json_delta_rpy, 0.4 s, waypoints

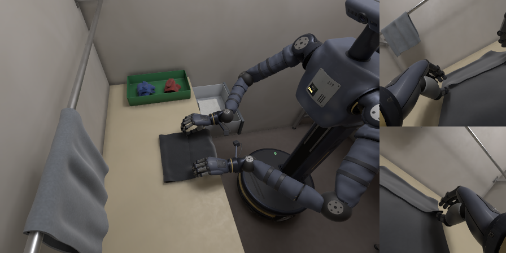R 671 -99 842, 71 -1 -70, 70 0 71, 18, tips 15 30 124, 21 63 125, 4 63 125, -13 64 122, -28 66 109. L 659 115 840, 70 -19 -69, -71 0 -71, 18, tips 15 -31 124, 21 -64 125, 4 -64 125, -13 -64 122, -27 -66 109. Base. Camera 779 529 1636, -13 -63 -76, -98 20 0

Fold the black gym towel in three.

{"right": {"position": {"x": -39.2, "y": -0.5, "z": 20.1}, "rotation": {"roll": 0.4, "pitch": -1.6, "yaw": 0.5}, "grip": 0.19, "thumb": {"thumb_x": -0.1, "thumb_y": -0.2, "thumb_z": 0.0}, "index": {"index_x": 0.1, "index_y": 0.5, "index_z": 0.1}, "middle": {"middle_x": 0.0, "middle_y": -0.1, "middle_z": 0.0}, "ring": {"ring_x": 0.0, "ring_y": 0.1, "ring_z": 0.0}, "little": {"little_x": 0.2, "little_y": -0.3, "little_z": -0.3}}, "left": {"position": {"x": -31.7, "y": 1.4, "z": 20.3}, "rotation": {"roll": 1.0, "pitch": -1.5, "yaw": 1.0}, "thumb": {"thumb_x": -0.1, "thumb_y": 0.4, "thumb_z": -0.2}, "index": {"index_x": 0.0, "index_y": 0.1, "index_z": 0.0}, "middle": {"middle_x": 0.0, "middle_y": 0.1, "middle_z": 0.0}, "ring": {"ring_x": 0.0, "ring_y": -0.1, "ring_z": 0.0}, "little": {"little_x": 0.1, "little_y": -0.1, "little_z": 0.0}}, "base": {"forward": -0.1, "left": 0.0, "turn_left": 0.0}}
